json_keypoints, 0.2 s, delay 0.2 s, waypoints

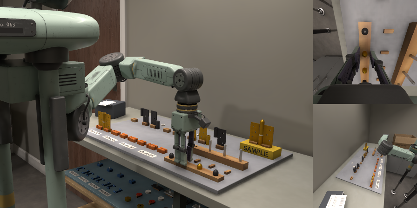R 509 -221 48, 0 0 -100, 99 -10 0, 27. Base. Camera -294 -798 425, 74 64 -21, 66 -75 2
{"arm": {"points": [509.0, -221.1, 167.8, 485.6, -218.3, 47.8, 532.4, -223.1, 47.8]}, "base": [0.0, 0.0, 0.000]}

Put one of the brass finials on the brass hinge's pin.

{"arm": {"points": [509.3, -220.9, 165.6, 499.2, -219.8, 45.6, 519.2, -221.9, 45.6]}, "base": [0.6, 0.4, 0.000]}
